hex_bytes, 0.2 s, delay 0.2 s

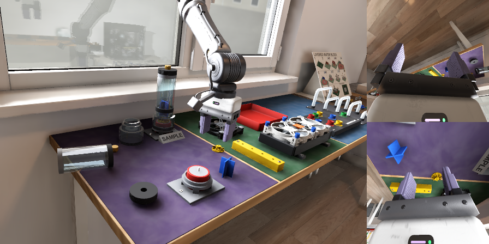R 118 272 662, 1 100 0, -82 0 57, 59. L 364 77 195, 0 100 0, -100 0 10, 94. Base. Camera 360, 4 36 93, 99 -10 0

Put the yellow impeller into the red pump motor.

7358628D68077FB8DA5FE800800800800800800000800800800
